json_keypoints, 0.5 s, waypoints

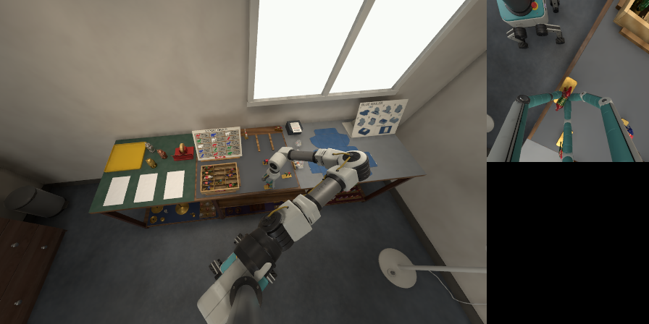R 251 -515 93, 0 0 -100, 80 -60 0, 8, tips 0 -19 202, 6 3 199, -6 3 199. Base. Head -44 58. Camera 39 -60 1141, 38 -36 -85, -69 -72 0
{"arm": {"points": [251.2, -514.6, 212.8, 240.1, -506.5, 92.8, 262.6, -523.2, 92.8], "thumb": [0.0, -18.8, 201.8], "index": [5.6, 2.8, 199.1], "middle": [-5.7, 2.8, 199.4]}, "base": [0.0, 0.0, 0.000], "head": [-0.765, 1.013]}

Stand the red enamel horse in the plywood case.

{"arm": {"points": [251.1, -514.0, 234.6, 243.1, -508.0, 114.6, 259.2, -519.9, 114.6], "thumb": [0.0, -10.3, 199.6], "index": [3.6, -4.5, 197.4], "middle": [-3.9, -2.7, 197.9]}, "base": [0.1, -0.5, 0.000], "head": [-0.763, 1.013]}
